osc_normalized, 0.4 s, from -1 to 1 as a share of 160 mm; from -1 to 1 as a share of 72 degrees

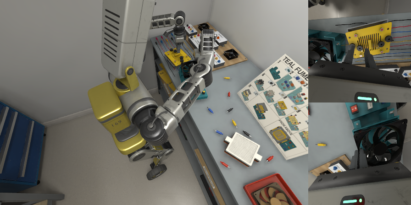R 534 85 973, 2 0 -100, -90 43 -2, 3. L 490 282 997, 0 0 -100, 46 89 0, 30. Base. Camera -1 -421 1640, 18 53 -83, 88 -47 -10

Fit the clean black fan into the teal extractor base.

[0.001, -0.004, -0.029, 0.001, 0.005, 0.000, 1.00, 0.000, 0.000, 0.000, 0.000, 0.000, 0.000, 0.45, 0.000, 0.000, 0.000]
